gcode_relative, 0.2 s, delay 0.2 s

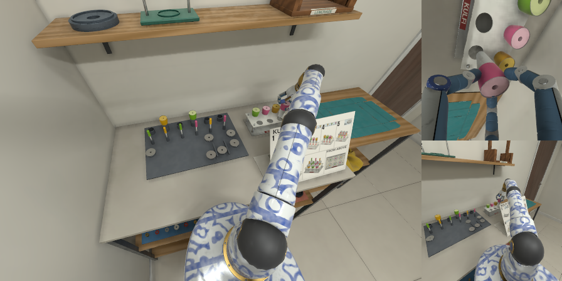R 646 -444 173, 38 -6 -92, 91 -16 39, 40, tips 0 -26 146, 25 15 146, -25 14 146. Base. Head -14 50. Camera 15 133 764, 62 -15 -77, -23 -97 0

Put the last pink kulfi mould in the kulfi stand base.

G91 G1 X-1.3 Y-0.4 Z-4.0 A0.2 B0.5 C0.0 S25.0
